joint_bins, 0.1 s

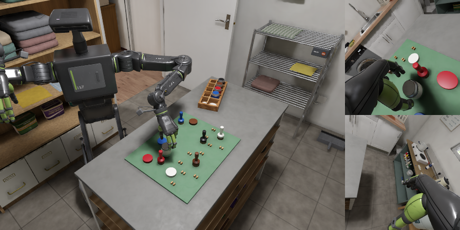R joints 125 64 -80 114 -88 97 -130, 411 -271 380, 0 0 -100, 100 0 0, 96, tips 15 -12 123, 21 106 124, 4 106 125, -13 107 122, -28 104 102. L joints 90 67 -99 118 50 -69 76, 487 301 90, 0 0 -100, -97 -26 0, 67, tips 15 -6 124, 24 -88 126, 6 -88 125, -10 -40 66, -22 -39 59. Torso joints 423. Base. Camera 1272 53 908, -74 26 -62, 34 94 0

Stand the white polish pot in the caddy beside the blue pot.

128 128 128 128 128 128 128 255 128 128 128 128 128 128 128 128 128 128 128 128 128 128 128 126 127 127 128 125 129 130 174 128 126 128 128 130 128 128 130 128 128 128 128 128 128 128 128 128 128 128
